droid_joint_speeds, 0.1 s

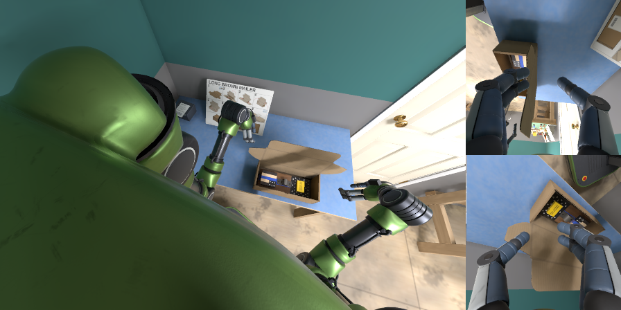R joints 11 2 124 7 -84 -156, 514 -240 1119, 11 34 -93, -91 41 4, 44, tips 0 -31 146, 12 30 147, -12 31 147. L joints 12 -4 131 8 -85 -157, 470 238 1120, 11 -34 -93, 91 41 -4, 44, tips 0 31 145, 12 -30 147, -12 -30 147. Torso joints 794. Base. Camera 78 40 1778, 33 28 -90, 64 -77 0

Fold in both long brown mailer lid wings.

[-0.01, 0.00, 0.00, -0.01, 0.00, 0.01, 0.65, 0.000, 0.000, 0.000, 0.000, 0.000, 0.000, 0.000, 0.000, 0.000, 0.01, 0.01, -0.01, 0.01, 0.00, -0.01, 0.65, 0.000, 0.000, 0.000, 0.000, 0.000, 0.000, 0.000, 0.000, 0.000, 0.000, 0.025, -0.289, 0.52]
